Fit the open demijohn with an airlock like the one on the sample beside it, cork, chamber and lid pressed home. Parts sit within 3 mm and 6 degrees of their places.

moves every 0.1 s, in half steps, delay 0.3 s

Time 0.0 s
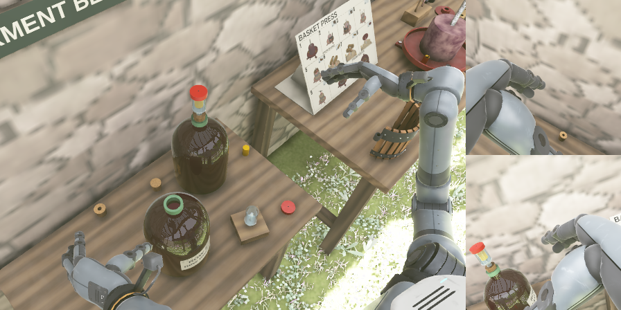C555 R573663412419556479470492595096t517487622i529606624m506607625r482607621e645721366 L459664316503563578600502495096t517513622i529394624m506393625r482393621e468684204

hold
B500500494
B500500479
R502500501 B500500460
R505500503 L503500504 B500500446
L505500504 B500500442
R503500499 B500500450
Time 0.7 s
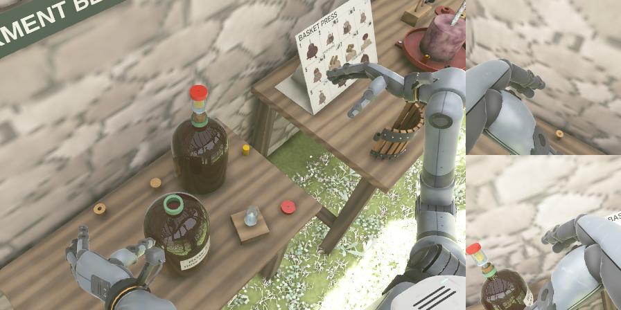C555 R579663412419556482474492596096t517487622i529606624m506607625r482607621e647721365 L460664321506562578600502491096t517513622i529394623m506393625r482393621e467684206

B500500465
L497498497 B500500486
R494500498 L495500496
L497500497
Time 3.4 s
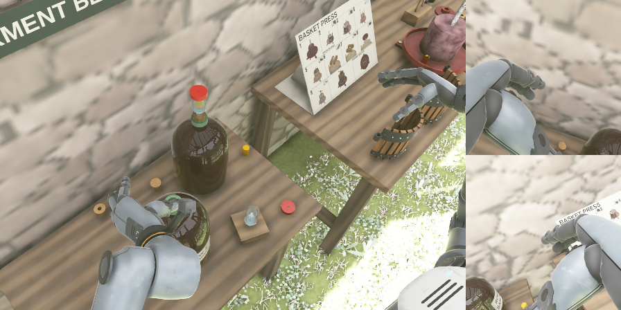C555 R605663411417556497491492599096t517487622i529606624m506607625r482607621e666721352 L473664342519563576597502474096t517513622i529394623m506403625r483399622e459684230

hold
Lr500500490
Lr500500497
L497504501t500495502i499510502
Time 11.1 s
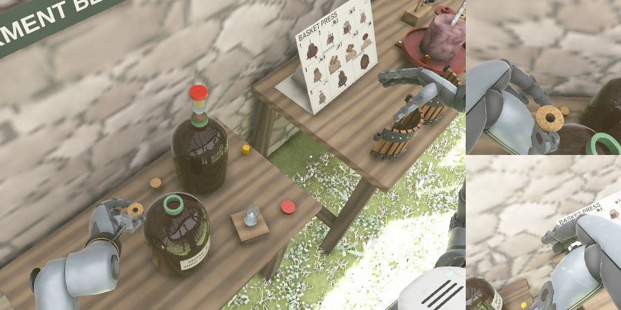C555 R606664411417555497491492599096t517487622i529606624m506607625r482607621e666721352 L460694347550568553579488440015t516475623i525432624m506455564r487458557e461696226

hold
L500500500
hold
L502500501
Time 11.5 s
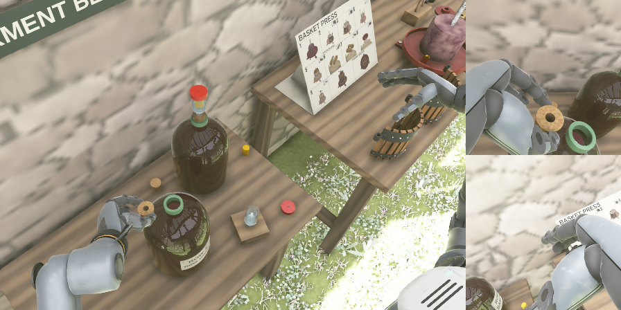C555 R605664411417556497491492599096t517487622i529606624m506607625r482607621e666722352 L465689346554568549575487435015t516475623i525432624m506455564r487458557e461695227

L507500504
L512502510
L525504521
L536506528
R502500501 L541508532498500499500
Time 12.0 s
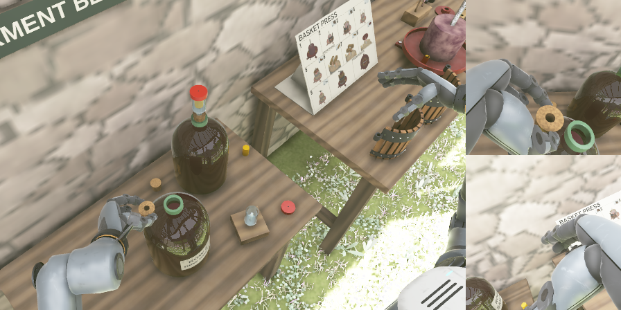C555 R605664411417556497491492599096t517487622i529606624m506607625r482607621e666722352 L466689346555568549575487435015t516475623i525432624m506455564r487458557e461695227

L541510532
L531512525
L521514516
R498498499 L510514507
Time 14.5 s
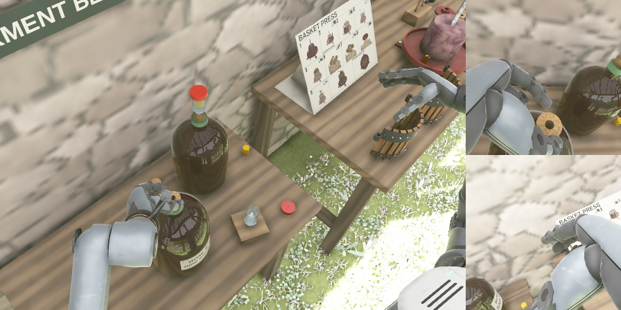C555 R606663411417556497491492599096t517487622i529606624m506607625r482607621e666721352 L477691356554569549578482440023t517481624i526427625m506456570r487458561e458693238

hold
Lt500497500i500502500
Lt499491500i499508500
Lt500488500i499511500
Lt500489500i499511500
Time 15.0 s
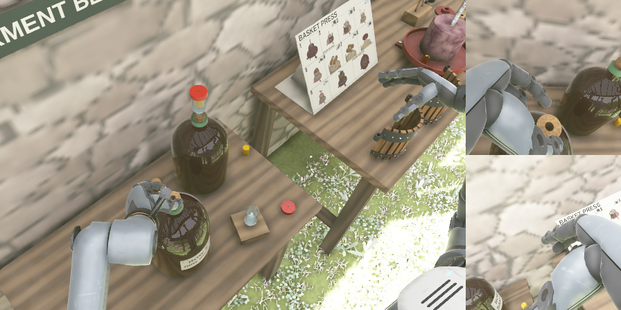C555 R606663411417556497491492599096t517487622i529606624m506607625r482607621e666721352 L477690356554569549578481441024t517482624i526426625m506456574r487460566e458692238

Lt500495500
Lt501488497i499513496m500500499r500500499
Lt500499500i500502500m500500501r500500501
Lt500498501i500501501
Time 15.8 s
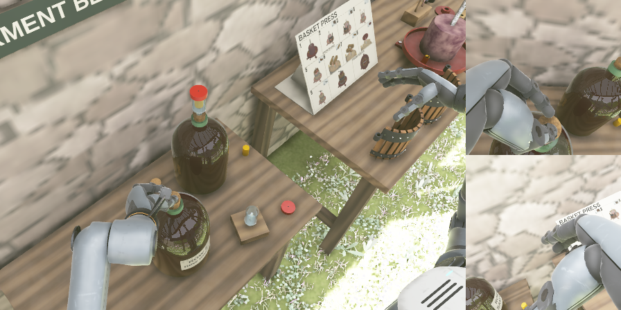C555 R606663411417556497491492599096t517487622i529606624m506607625r482607621e666721352 L477690356554569549578481440000t517466624i524442625m506456575r487460567e458692238

L500508500t500504501i500496502m500500497r500500497
L501514498t500506502i501494503m500500502r500500502
L499520497
L498524499i500497501
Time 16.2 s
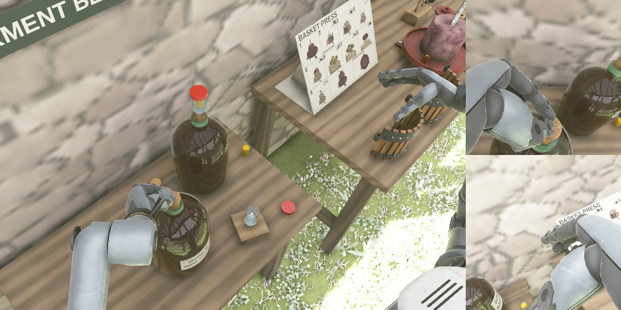C555 R606663411417556497491492599096t517487622i529606624m506607625r482607621e666721352 L477690356554569549578481440000t517459622i524448623m506456572r487460564e458693238

L500526500e503516492
L500530500
L500532500t498502501i500497501
L502524501
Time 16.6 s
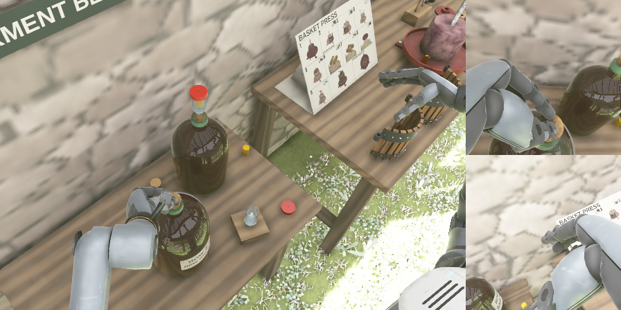C555 R606663411417555497491492599096t517487622i529606624m506607625r482607621e666721352 L477693355554568550578482440000t518464624i524445624m506456575r487460567e458694236

L503514502
L502506504
L504500505t496504500
L505498503i500498501
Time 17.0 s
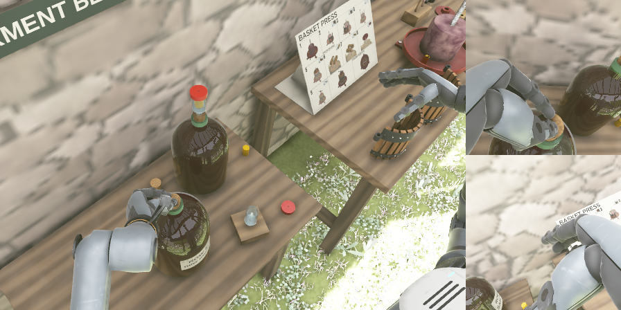C555 R606663411417555497491492599096t517487622i529606624m506607625r482607621e666721352 L477694355554568550578482440000t519463624i524443625m506456575r487460567e459695236

L504500500500500500500i500499500
Li500501499
Lt499503500
Li500501500
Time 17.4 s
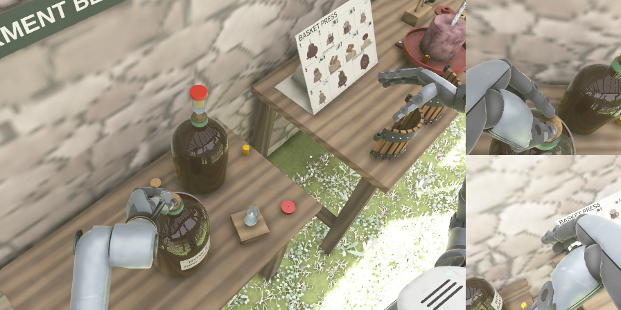C555 R605664411417556497491492599096t517487622i529606624m506607625r482607621e666721352 L477693356554569549578481441000t516464623i525441626m506456575r487460567e458694237

Rm500493500r500499500 Lt499502500
Rm500467495r502480501 L498500499
R498500499m500445474r504449488 Lt500501501
Ri500499500m500449458r505438458 Lt500500501
Rm500472461r503458448 Lt500499501
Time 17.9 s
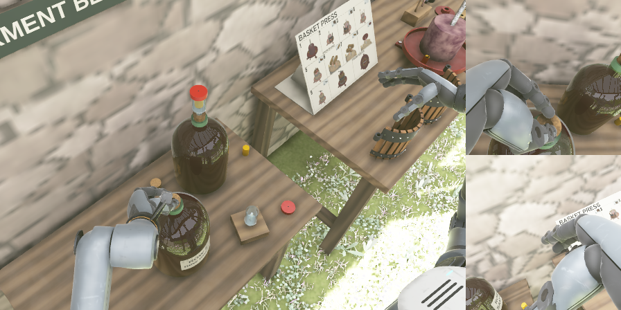C555 R606663411417556497491492599096t517487622i529606624m506605625r482607621e666721352 L477694356554569549578481441000t516466623i524443625m506456575r487460567e458694237

Rr501485461 Lt500499500
Rm500497492 Lt500499500
Rm500499495r500500495 Lt500499500
Rt500503501i499492502m500500496 Lt500500499i500498500
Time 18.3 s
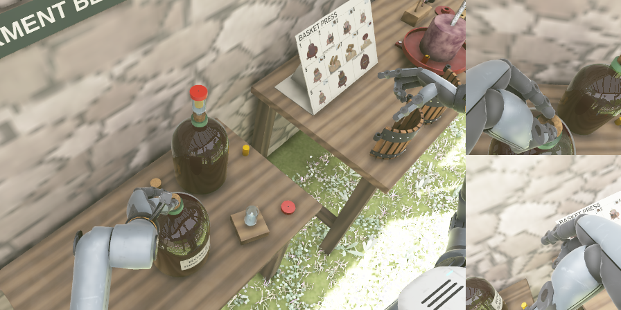C555 R605663411417556497491492599071t517487622i529605624m506546586r487541584e666721352 L477694355554569549578481441000t516466624i524443625m506456575r487460567e458694237

R494506501500498500500t500508502i499487502 L500496500t501507499i501492500
R487514499498496499500t500512502i499485501 L497490501t500514499i501487500
R475526498498494496500t500510501i500495500 L489480495t501517500i502484500
R464538496497492493500t500509500i500497500 L476472485t500517500i502483500
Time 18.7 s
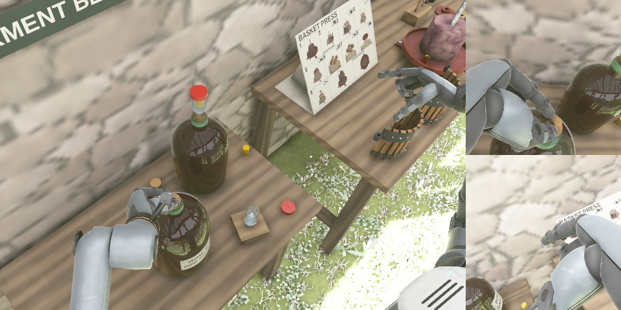C555 R605663411417556497491492599069t517488622i529603624m506544576r487540567e666721352 L477694355554569549578481441000t516466624i524443625m506456575r487460567e458694237

R451552495497488493500t500502500i500498500 L455468471502500501500t500515500i501484500
R441562492497486493500t500503500 L438472460502498501500
R433570490495484492500t500504500i500496500r500500499 L424484448503498502500e510500454
R428578489495484490500t501518500i499485500m500500497r500500497 L421498442502498504500
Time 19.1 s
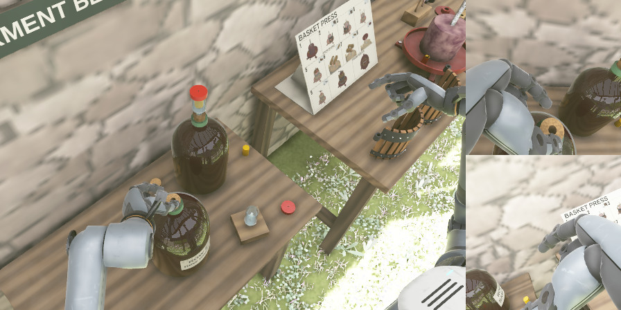C555 R600669411419558492486494599050t517501624i528591625m506544575r487540567e665723351 L474689354554569549578481441026t517483624i526425625m506456575r487460567e458693236

R428580487495484490500t500501500i500501500m500499500r500500499 L428510446502498504500
R428582482497484491500m500500501r500500501 L438514455504498505500
R431582481498484492500 L456514472
R432582480498486492500 L474510485502498501500
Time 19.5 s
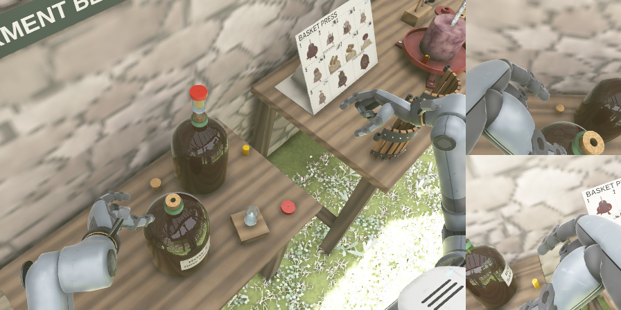C555 R586685408424562481474499597040t517508624i527584625m506544574r487540566e663728349 L459686343552569551579484441041t517492624i527415625m506456575r487460567e461692226

R434582476497488491500 L487504494
R435582472498488492500 L496502500
R435580468498490492500
R435580465498492492500
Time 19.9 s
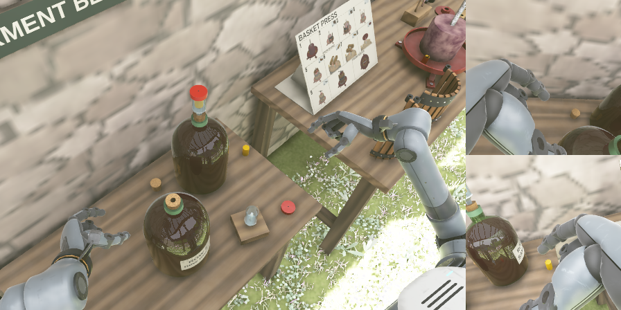C555 R570703403432567470463503593045t517505624i527588625m506544575r487540567e661732346 L448688336550569553580487442041t516493624i527415625m506456575r487460567e463695220

R437578461500494493500 L501500498
R438578460500494493500
R443574459499496494500
R448566462499498494500 L500500500
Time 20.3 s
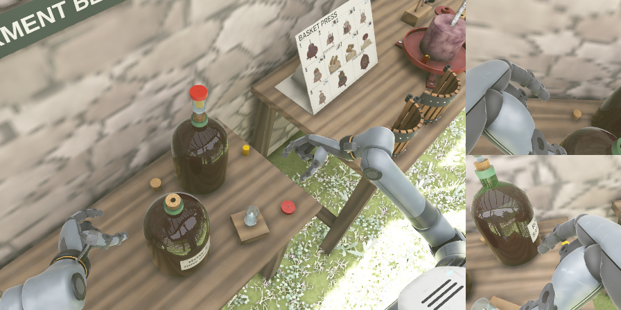C555 R556721396439571464456508589046t517504624i527589625m506544575r487540567e658735345 L448689336549569553581487442041t516493624i527415625m506456575r487460567e463695220

R459554468
R469542475499500497500
R479530481499500497500
R489516488
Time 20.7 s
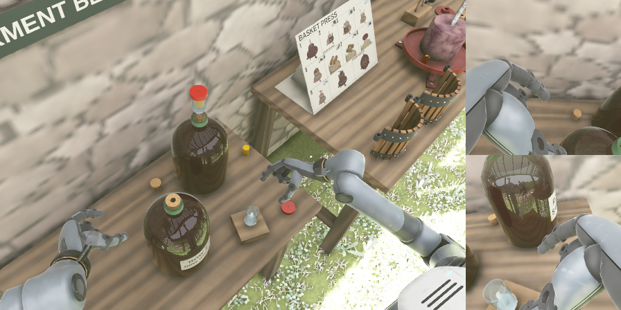C555 R543738387444573461453511588046t517504624i527589625m506544575r487540567e654740343 L448689336549569553581487442041t516493624i527415625m506456575r487460567e463695219

R494508494
hold
hold
hold
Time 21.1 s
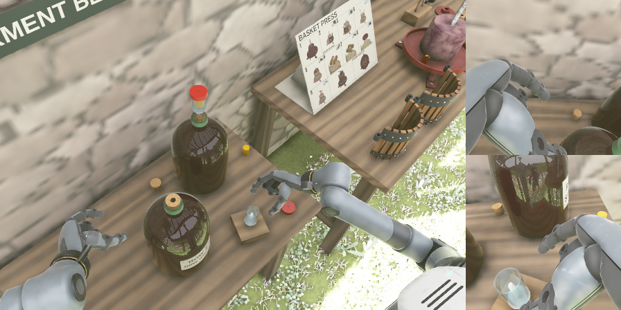C555 R538745383445574461453511588046t517504624i527589625m506544575r487540567e651742341 L448689336549569553581487442041t516493624i527415625m506456575r487460567e463695219

R499504497t500503500i500496500
R495510492t500509500i499490500
R490518489t500509500i499489500
R487526487t500508500i500496500
R485532483t500500499i500497500
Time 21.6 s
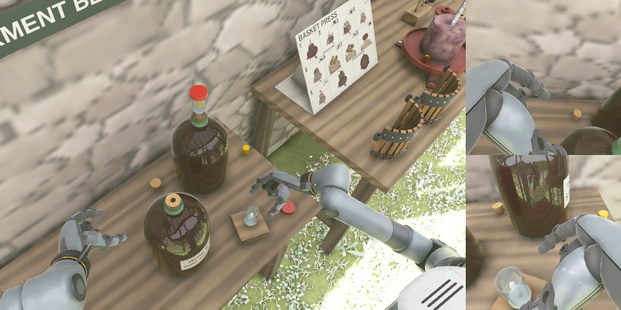C555 R538746382445574461453511588045t517504624i527588625m506544575r487540567e651742340 L448689336549569553581487442041t516493624i527415625m506456575r487460567e463695219

R483534479t500500499
R484528485t500501500
R488520490t500501500i500497499
R491514492t500506500i499493499m500500498r500500498
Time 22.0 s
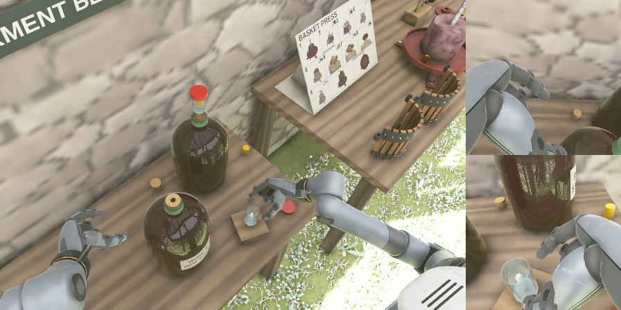C555 R535751379445574461453512588031t517514624i526579625m506544575r487540567e650744338 L448689336549569553581487442041t516493624i527415625m506456575r487460567e463695219

R495508497t500501500i500499500m500500499r500500499
Rt500501500i500503500m500500501r500500501
Rm500500501r500500501
Ri500502500
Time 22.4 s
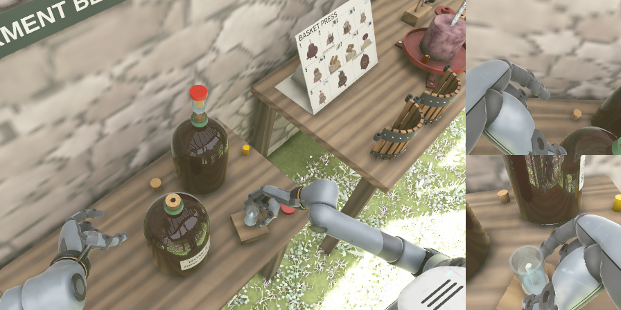C555 R532756377445574461453511588028t517515623i526574625m506544575r487540567e648746336 L448689336549569553581487442041t516493624i527415625m506456575r487460567e463695219

hold
R498500499t500503500i500498500
R498500496t500505500i500495500
R498500496t500505500
Rt500504500i500496500
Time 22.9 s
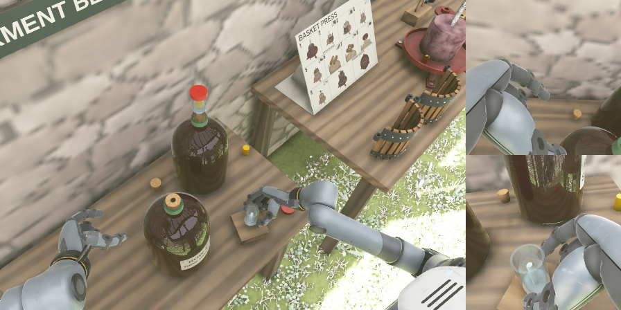C555 R532756377445574461453511588028t517516623i526577625m506544575r487540567e648746336 L448689336549569553581487442041t516493624i527415625m506456575r487460567e463695219

Rt500504500i500496500
Ri500496500
R500498500t499500500i500499500
R500494500t500504499i500496499m500500499r500500499
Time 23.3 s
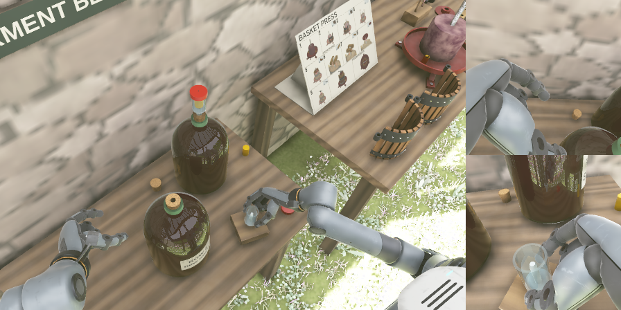C555 R531756376445574461453511588021t517521624i526572625m506544575r487540567e648746336 L448689336549569553581487442041t516493624i527415625m506456575r487460567e463695219

R500488500t501508498i500492498m500500497r500500497
R500480500t501510498i499491498
R498472499m500500497r500500497
R496458500t502510499i499490498m500500497r500500497
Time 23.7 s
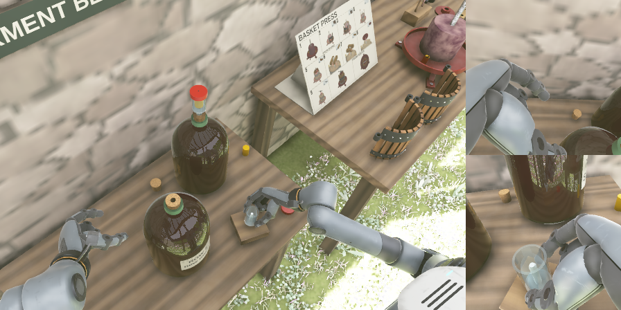C555 R531756376445574461453511588020t516521624i526571625m506544575r487540567e648746336 L448689336549569553581487442041t516493624i527415625m506456575r487460567e463695219

R491444499m500500497r500500497
R483434496m500500497r500500497
R474424493500502500500
R466416490500504500500t502510498m500500497r500501497
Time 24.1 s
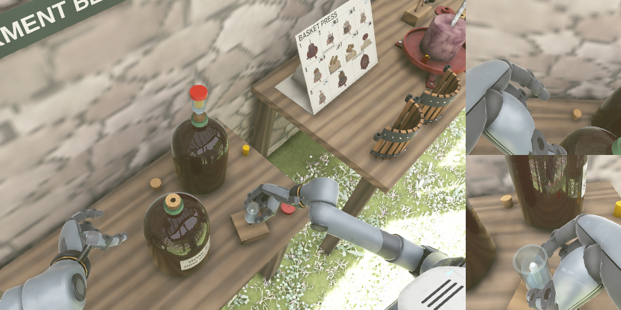C555 R531749376445574461453511588018t516523623i526570625m506544571r487540563e646745338 L448689336549569553581487442041t516493624i527415625m506456575r487460567e463695219

R459410490498506499500
R453404488500506500500m500500497r500501498
R449402486500506500500
R450404485500506500500m500501498r500501499
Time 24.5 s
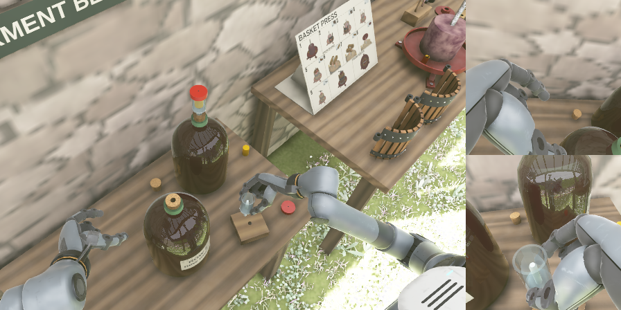C555 R525733375445574462455511588018t516523624i526570625m506544568r487540559e638743347 L448689336549569553581487442041t516493624i527415625m506456575r487460567e463695219

R450402485500504500500
R452402486500504500500
R452402486500506500500
R455406485500506500500
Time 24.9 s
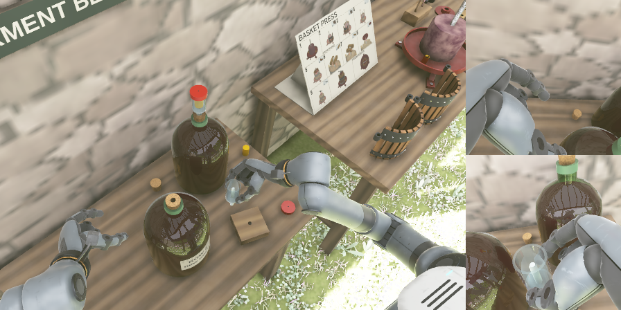C555 R515712372443574465459512590018t516523624i526570625m506544565r487542557e619736358 L448689336549569553581487442041t516493624i527415625m506456575r487460567e463695219

R457412486499504502500
R463426488501504503500
R470440490
R480460494500502500500
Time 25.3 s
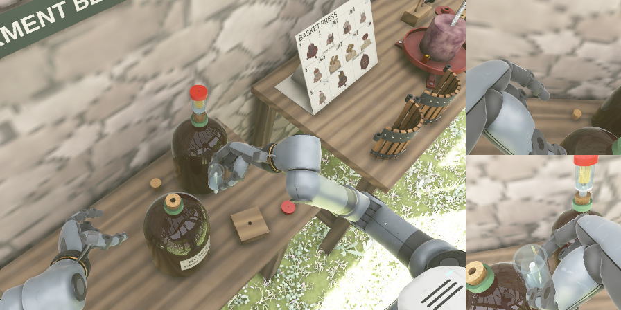C555 R504690369442575467463512592018t516523624i526570625m506545564r487542557e600722365 L448689336549569553581487442041t516493624i527415625m506456575r487460567e463695219

R488474497
R496486500
R500496500
hold
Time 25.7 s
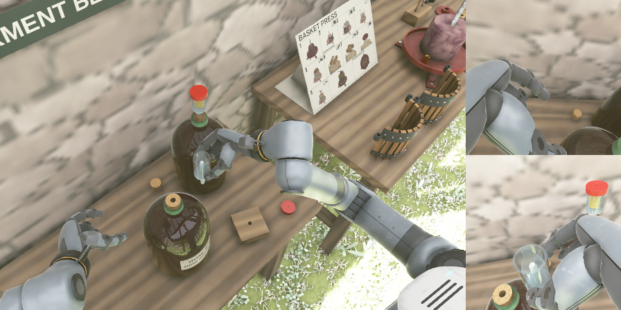C555 R497677366441574468465512593018t516523624i526570625m506545564r487542557e590711367 L448689336549569553581487442041t516493624i527415625m506456575r487460567e463695219

hold
R493502496
R485504490
R472506484499500502500
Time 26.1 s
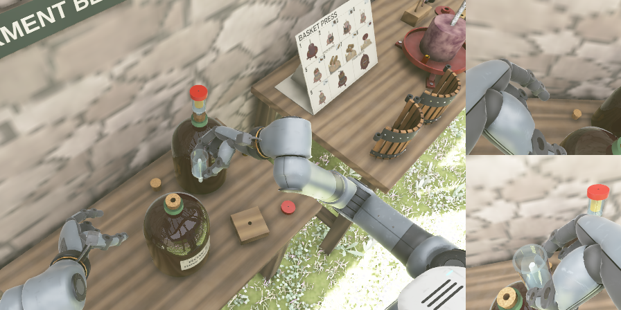C555 R496675366441574468465512593018t516523624i526570625m506545564r487542557e589710367 L448689336549569553581487442041t516493624i527415625m506456575r487460567e463695219

R462508478e484492495
R455510473t503509498m500500499r500501499
R454512472497500501500
R460512477
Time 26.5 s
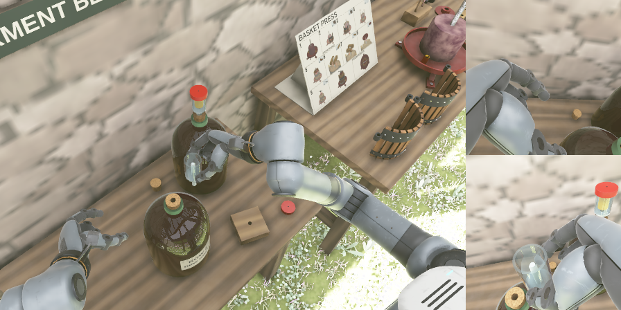C555 R492676364441574468465512593018t516523624i526570625m506545564r487542557e587709366 L448689336549569553581487442041t516493624i527415625m506456575r487460567e463695219

R472514484
R485516490
R496514495499500502500
R500512500
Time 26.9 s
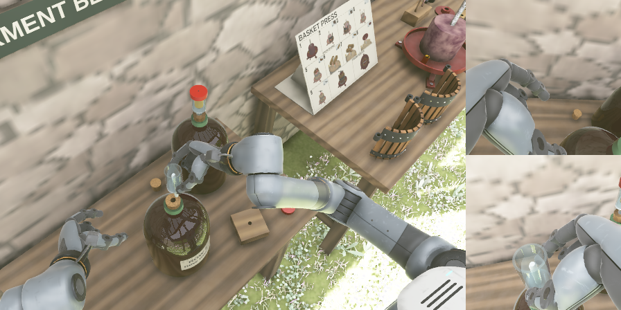C555 R482679358441573467465513593018t517523623i526570625m506545563r486543556e582708364 L448689336549569553581487442041t516493624i527415625m506456575r487460567e463695219

R502512501
R502508501
R500504500
hold
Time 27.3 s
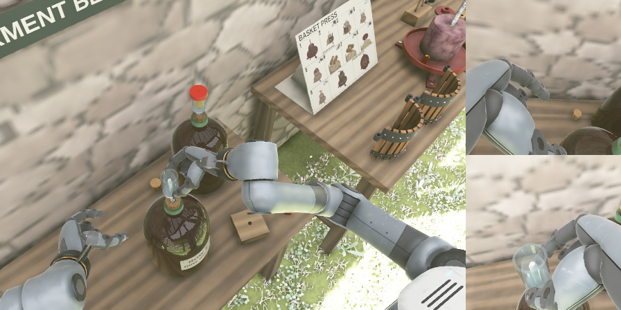C555 R481682357440573466465513593018t517523623i526570625m506545563r486543556e582709363 L448689336549569553581487442041t516493624i527415625m506456575r487460567e463695219

hold
hold
R501502498t503523494i498477493m500500502r500499502
R501506498t505540483i497462481
R500510500t508551473i496452470
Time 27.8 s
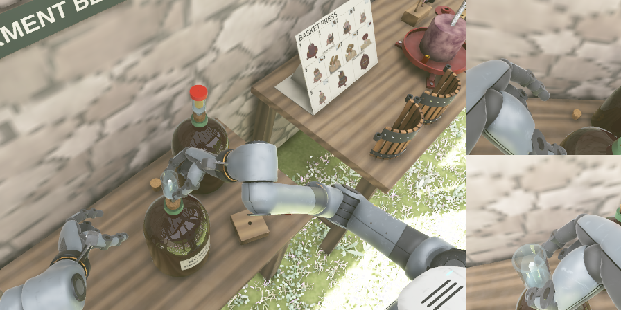C555 R481683357440573467464513593018t517523623i526570625m506545563r486543556e582710362 L448689336549569553581487442041t516493624i527415625m506456575r487460567e463695219

R500514500t509551473r500500499
R502518501t512551472i496451468m500500499
R501520503t513549473
R500522504t514547474i496449467
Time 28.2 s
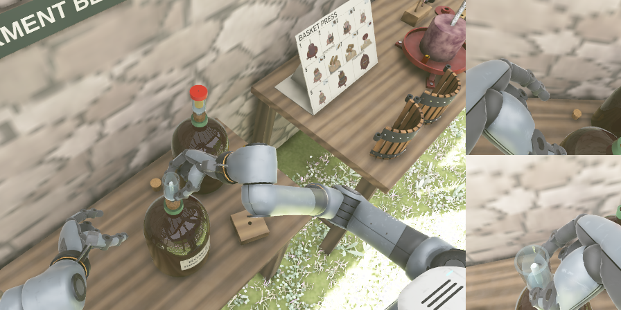C555 R481685357440573466464513592015t513526622i526569624m506545565r487542558e583711362 L448689336549569553581487442041t516493624i527415625m506456575r487460567e463695219

R500524507
R500530507
R498534506t512545475i496446467r500501500
R497532508t508546474i495447470
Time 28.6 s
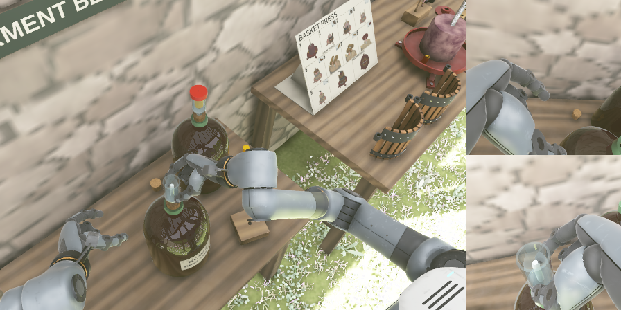C555 R481687356440572466464513592013t514529622i526572624m506545564r486542557e584713362 L448688336549569553581487442041t516493624i527415625m506456575r487460567e463695219

hold
R495520508
R495512508
R495508508
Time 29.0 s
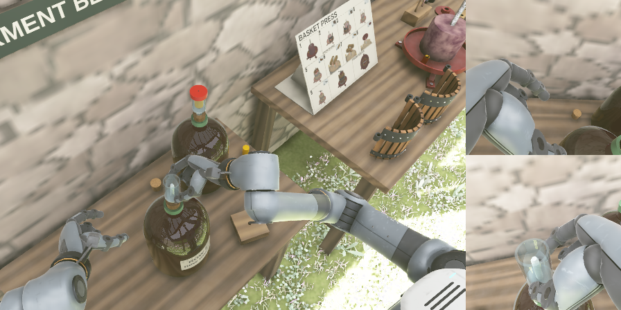C555 R482688356439572466463512592013t516530622i526574624m506545564r486543557e585715362 L448688335549569553581487442041t516493624i527415625m506456575r487460567e463695219

R497504508
R497504508
hold
L500500504
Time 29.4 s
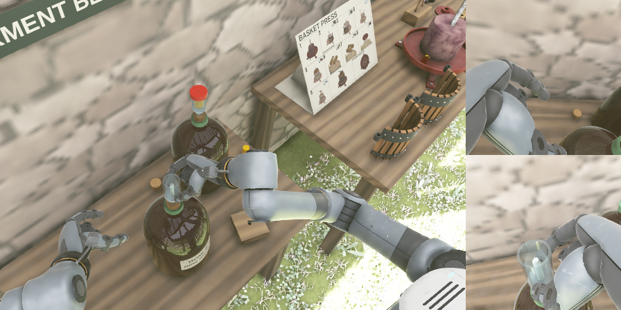C555 R481688356440572466464513592012t513531621i526574624m506545564r486543557e584714362 L448689336549569553581487442041t516493624i527415625m506456575r487460567e463695219

hold
hold
R498506506
R500506504
